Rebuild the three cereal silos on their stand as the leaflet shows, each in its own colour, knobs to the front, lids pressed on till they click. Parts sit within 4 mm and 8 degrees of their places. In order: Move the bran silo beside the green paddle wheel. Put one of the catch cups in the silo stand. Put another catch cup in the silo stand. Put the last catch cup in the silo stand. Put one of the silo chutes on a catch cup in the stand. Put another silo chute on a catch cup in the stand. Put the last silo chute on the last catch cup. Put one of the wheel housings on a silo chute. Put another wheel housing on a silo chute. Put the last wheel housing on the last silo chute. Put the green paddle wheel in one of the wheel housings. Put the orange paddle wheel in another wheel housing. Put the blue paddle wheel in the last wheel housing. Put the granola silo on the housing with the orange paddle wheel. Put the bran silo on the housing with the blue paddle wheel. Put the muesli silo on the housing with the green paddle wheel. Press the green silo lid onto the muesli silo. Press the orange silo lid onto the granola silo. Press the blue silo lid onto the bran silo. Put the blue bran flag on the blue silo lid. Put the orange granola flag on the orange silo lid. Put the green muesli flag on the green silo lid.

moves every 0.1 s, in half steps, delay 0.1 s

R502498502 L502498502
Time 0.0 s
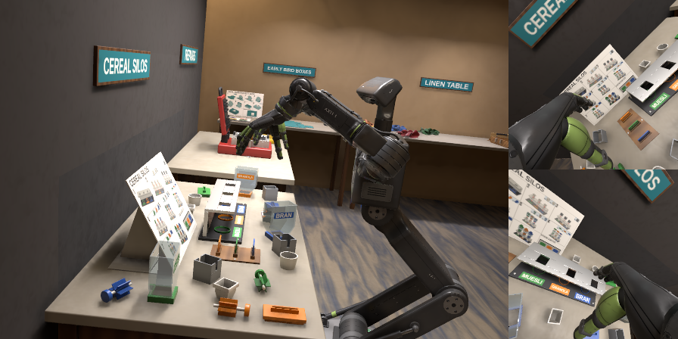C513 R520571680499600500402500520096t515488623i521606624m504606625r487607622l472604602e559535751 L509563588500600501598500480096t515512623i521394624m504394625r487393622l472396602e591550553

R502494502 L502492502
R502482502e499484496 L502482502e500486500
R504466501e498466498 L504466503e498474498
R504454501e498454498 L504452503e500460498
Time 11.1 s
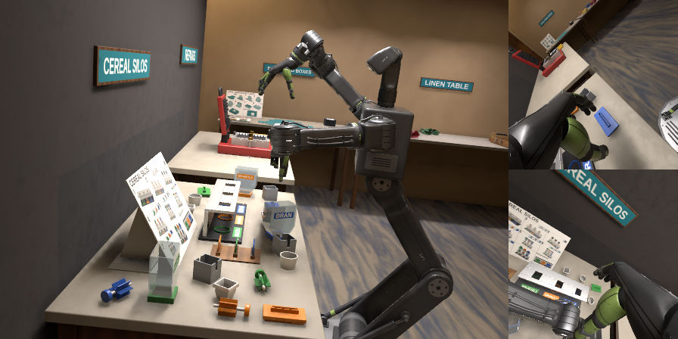C513 R520524680500600500402500520096t515488623i521606624m504606625r487607622l472604602e568495747 L536608709500600500485500401067t515494625i524412625m506412625r490460566l479461560e529554610

R505496503 L502498502
hold
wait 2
B500500501
B500500507
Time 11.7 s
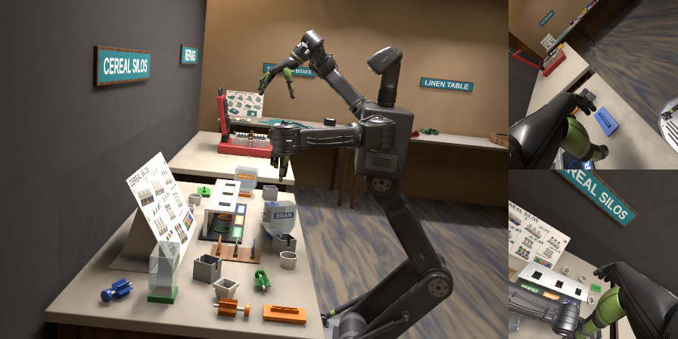C513 R520524680500600500402500520096t515488623i521606624m504606625r487607622l472604602e568495747 L536608709500600500486500401067t515494625i524412625m506412625r490460566l479461560e529554610

B500501518
B500502532
B500502544
B500502555
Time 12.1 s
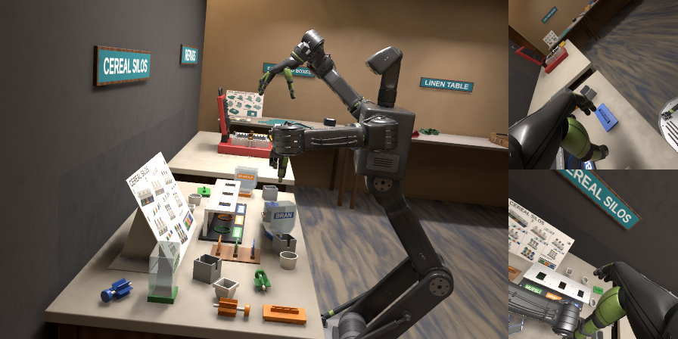C513 R520524677500600500401500516096t515488623i521606624m504606625r487607622l472604602e565495743 L535608706500600500489500401067t515494625i524412625m506412625r490460566l479461560e533554605

B500503563
B500503569
B500503573
B500503575
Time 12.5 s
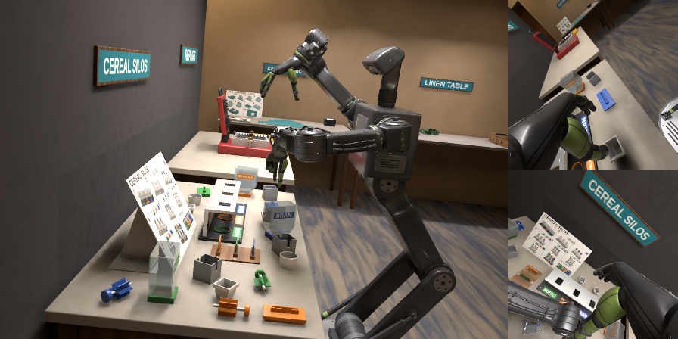C513 R523524654500600500400500496096t515488623i521606624m504606625r487607622l472604602e554495730 L531608685500600500509500400067t515494625i524412625m506412625r490460566l479461560e548554588

B500504573
B501503569
B501503563
B500502555
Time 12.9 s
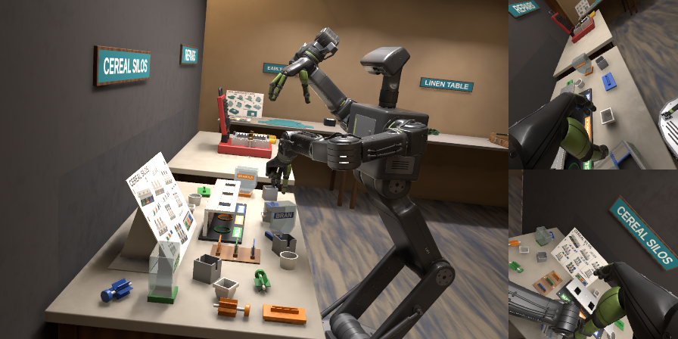C513 R531524630500600500403500474096t515488623i521606624m504606625r487607622l472604602e544495711 L532607662500600500531500405067t515494625i524412625m506412625r490460566l479461560e570554571

B500502545
B500502534
B500501521
L501498503
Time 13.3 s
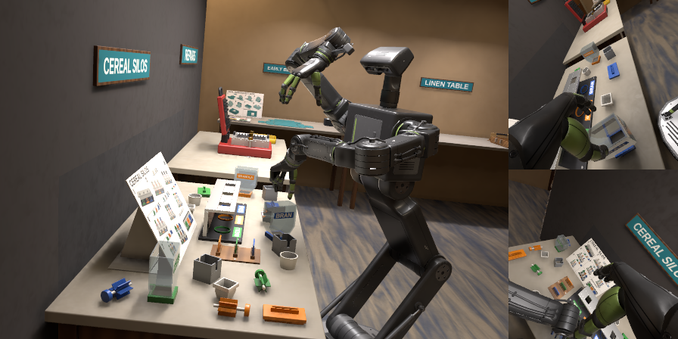C513 R539524616500600500408500461096t515488623i521606624m504606625r487607622l472604602e540495698 L535607648500600500544500410067t515494625i524412625m506412625r490460566l479461560e586554563

hold
hold
hold
hold
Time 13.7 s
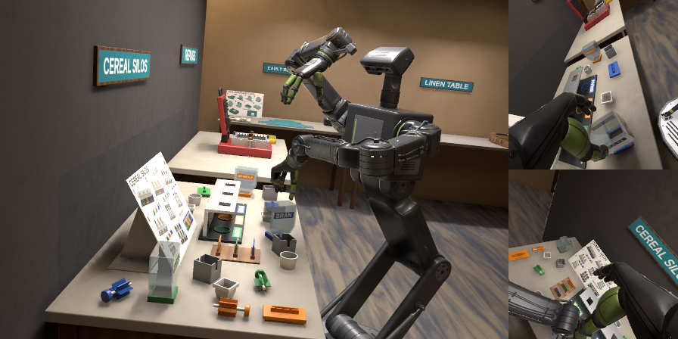C513 R539524615500600500409500460096t515488623i521606624m504606625r487607622l472604602e540495697 L536608647500600500545500411067t515494625i524412625m506412625r490460566l479461560e587554563

L502500501t500499500i500501500m500501500
L496516500t500497500i500502500m500502500
L490534498500502500500t500492500i500504500m500504500r500500498l500500498
L490544498t500500499i500501500m500501500r499500500l501500500
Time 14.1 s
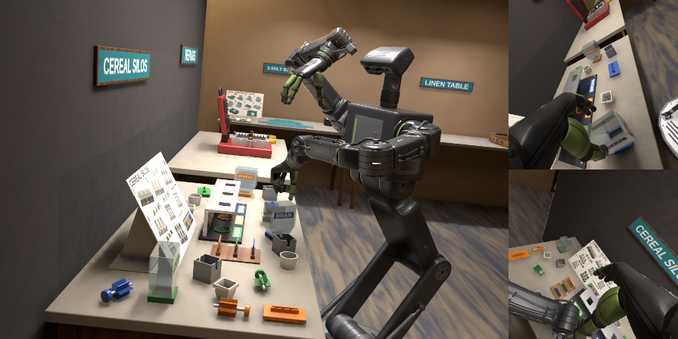C513 R539524615500600500409500459096t515488623i521606624m504606625r487607622l472604602e540495697 L535609647500600500545500411066t515493625i524413625m506412625r490460566l479461560e587555563

L494548499499502502500t500502500i500499500l500500501
L497540501r500500501l500500501
L501526503
L501512503
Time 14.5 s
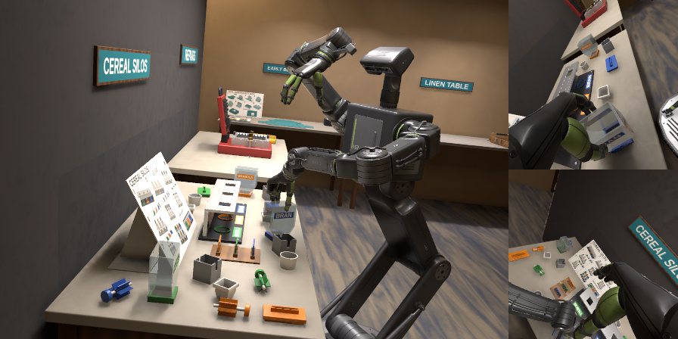C513 R539524615500600500409500459096t515488623i521606624m504606625r487607622l472604602e540495697 L533619646500600500544500410064t515493624i524414625m506414625r490460566l479461560e587561564

hold
hold
hold
Lt500495500i500505500m500505500
hold
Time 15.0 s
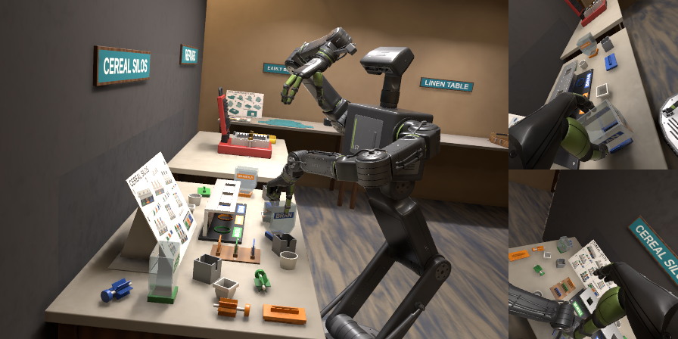C513 R539524615500600500409500459096t515488623i521606624m504606625r487607622l472604602e540495697 L533621646500600500544500410064t515493625i524414625m506414625r490460566l479461560e587562564

Li500505500m500505500
Lt500496500i500505500m500505500
Lt500499500i500501500m500501500
Lt500493500i500502500m500502500r500500499l500500499
Lt501485499i499505500m500505499r500500497l501500497
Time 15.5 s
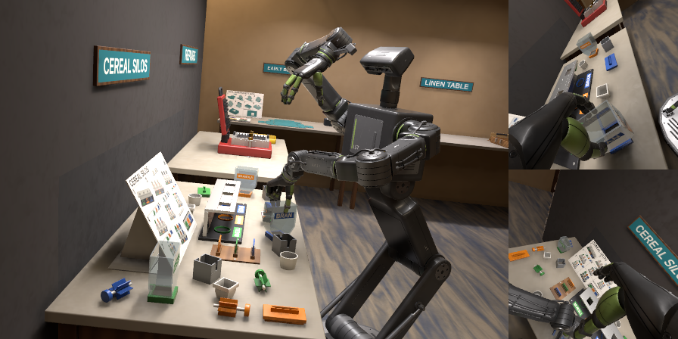C513 R539524615500600500409500459096t515488623i521606624m504606625r487607622l472604602e540495697 L533621646500600500544500410056t515489625i524419626m506419625r490460566l479461560e587562564

Lt501482497i499508499m500508498
L503492499t501484498r500500497l501499497
L503482497t501483498i499511499m500510498r500500497
L501462487500496500500r500500497l500500498
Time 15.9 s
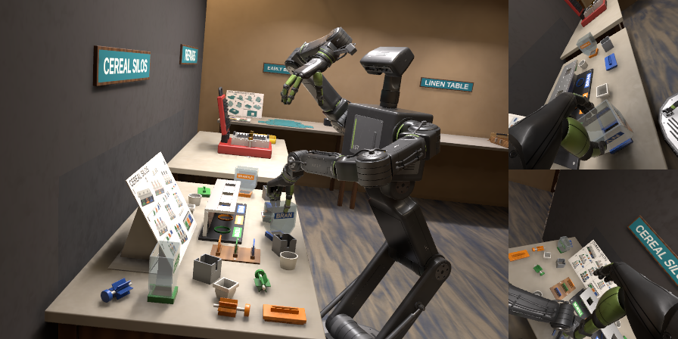C513 R539524615500600500409500459096t515488623i521606624m504606625r487607622l472604602e540495697 L533620646500600500544500410053t515487624i523419625m506419625r490460563l479461557e587562564

L501436472500490500500i500510499r500500497l500500498e517462477
L502416451500484500500t501482497i500509499r500500497l500500498e531448465
L504410432500478500500
L506426413500470500500r500499498l500499498
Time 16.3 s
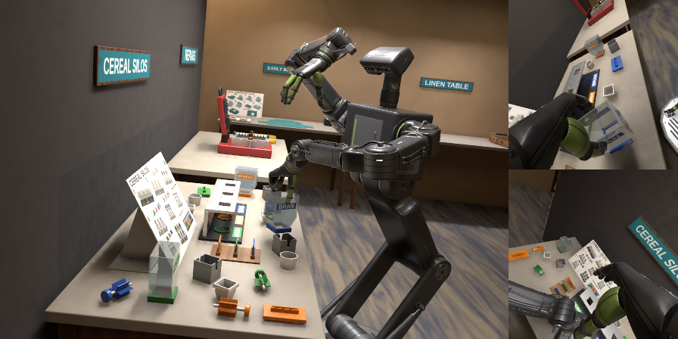C513 R539524615500600500409500459096t515488623i521606624m504606625r487607622l472604602e540495697 L534608640500600500550500414053t515488625i524420625m506420625r490460559l479460554e591554559

L508452394499464497500
L508476383499462497500
L509496377498460499500r499499499l500499499e584492463
L508508374498458499500e584494469
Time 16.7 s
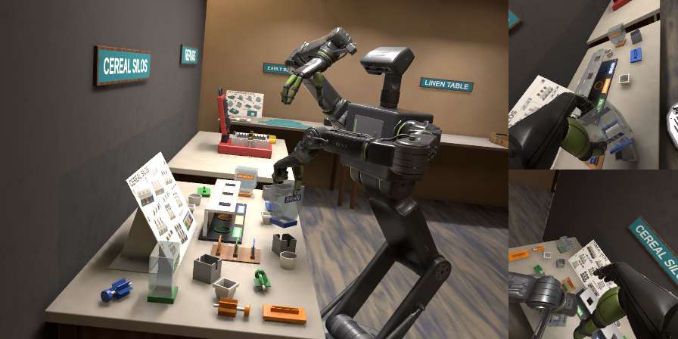C513 R539524615500600500409500459096t515488623i521606624m504606625r487607622l472604602e540495697 L535597617500600500571500429053t515488624i524420625m506420625r490459557l478459552e607549549

L508512374500458500500e578500478
L509514375498460499500r500498499e571500483
L509518375498460499500
L509524377498460499500
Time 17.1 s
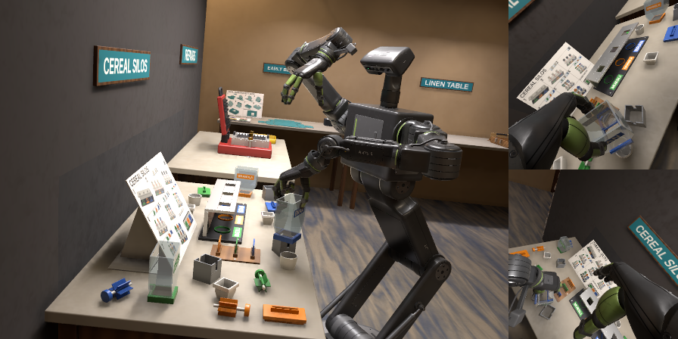C513 R539524615500600500409500459096t515488623i521606624m504606625r487607622l472604602e540495697 L536600589500600501589500455053t515488624i524420625m506420625r490458557l478458551e625548543

L508532379498460499500
L507540390498462499500
L507552405498468499500
L507552429497476501500
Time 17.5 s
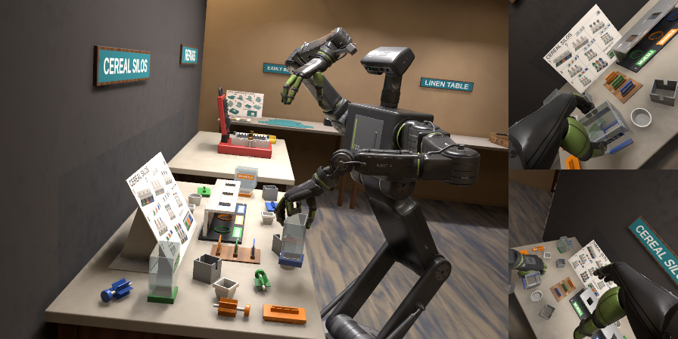C513 R539524615500600500409500459096t515488623i521606624m504606625r487607622l472604602e540495697 L538607563501600501599500483053t515488624i524420625m506420625r490457556l478458551e635550542

L505542459499484502500
L502524481
L500508496498498499500
L501498503
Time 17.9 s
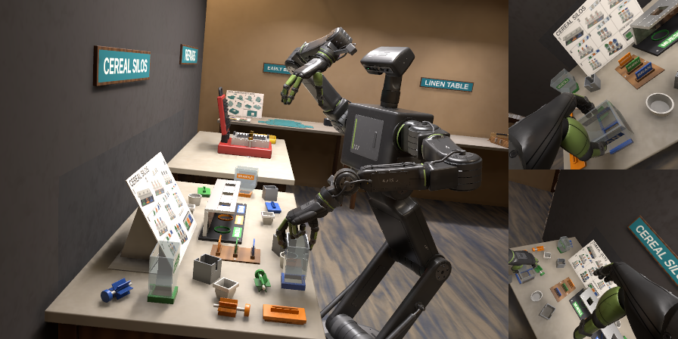C513 R539524615500600500409500459096t515488623i521606624m504606625r487607622l472604602e540495697 L539616551500600501600500496053t515488624i524420625m506420625r490457556l478458551e637553543

hold
hold
hold
hold
L500496504
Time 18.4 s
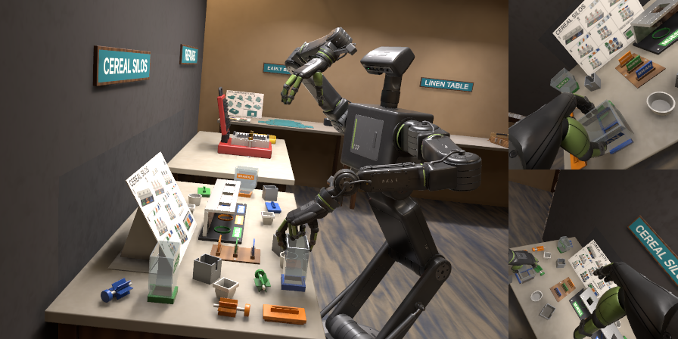C513 R539524615500600500409500459096t515488623i521606624m504606625r487607622l472604602e540495697 L539617551500600500600500497053t515488624i524420625m506420625r490457556l478458551e637553543

hold
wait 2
L500498504
L500502504
L501506503501500503500
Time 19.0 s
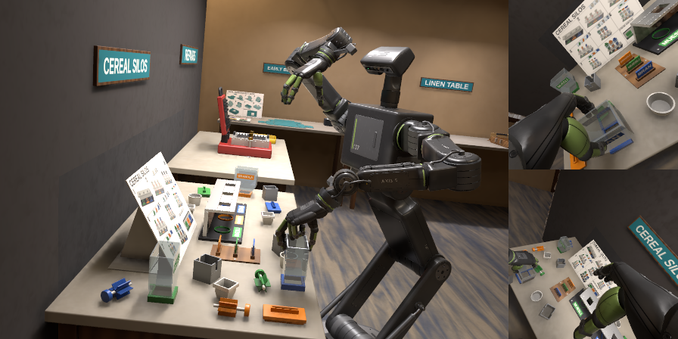C513 R539524615500600500409500459096t515488623i521606624m504606625r487607622l472604602e540495697 L538617551500600500600500496053t515488624i524420625m506420625r490457556l478458551e636553543

L501508503e500500500
L501508503e496500500
L501506503e496500500
L501508503
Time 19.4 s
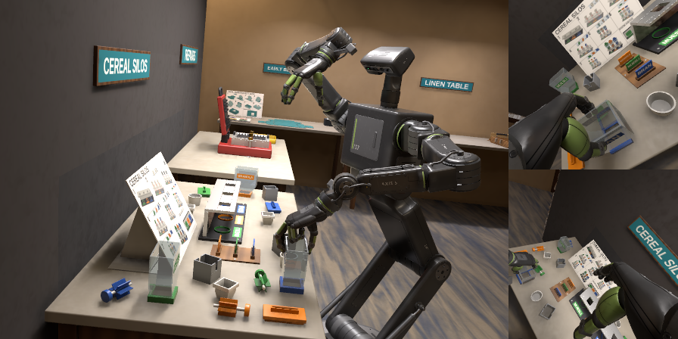C513 R539524615500600500409500459096t515488623i521606624m504606625r487607622l472604602e540495697 L538620551499600501600501496053t515488624i524420625m506420625r490457556l478458551e636553543

L501508503499500502500
L501496503500500500500
hold
hold
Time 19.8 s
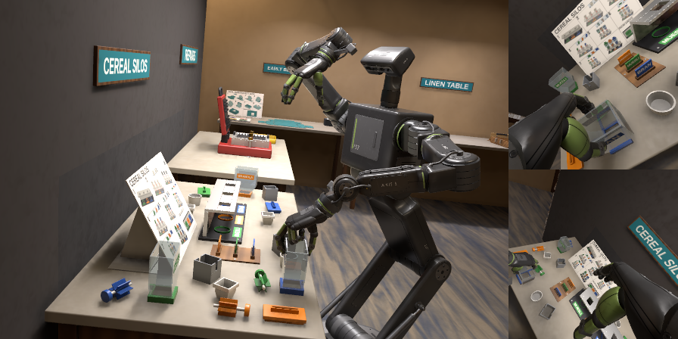C513 R539524615500600500409500459096t515488623i521606624m504606625r487607622l472604602e540495697 L538620551499600501600501496053t515488624i524420625m506420625r490457556l478458551e636553543

hold
hold
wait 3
Ri501500500r500487501l500497502
Ri502500500m501500500r500460494l502476507
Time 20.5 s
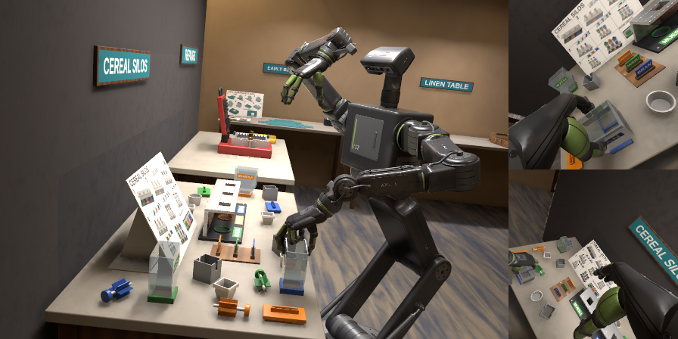C513 R539524615500600500409500459096t515488623i521606624m504606625r487607622l472604602e540495697 L538620551499600501600501496053t515488624i524420625m506420625r490457556l478458551e636553543

Ri502500500m502500500r502440468l506444494
Rm502500500r503451451l507440465
Rr503478455l504465454 Lt502482498i499509499
Rl501493468
